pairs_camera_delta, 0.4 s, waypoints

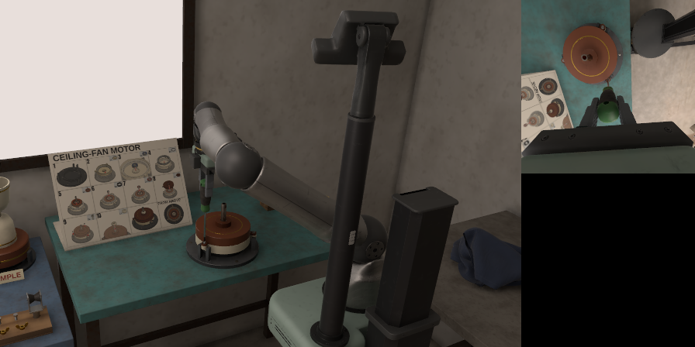R -157 46 1584, -6 91 41, 46 39 -80, 32. Camera 1748, 6 -91 -41

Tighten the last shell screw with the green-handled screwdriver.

position x=-2 y=-1 z=+0 rotation rx=+3.5 ry=-49.2 rz=-22.2 grip=-32
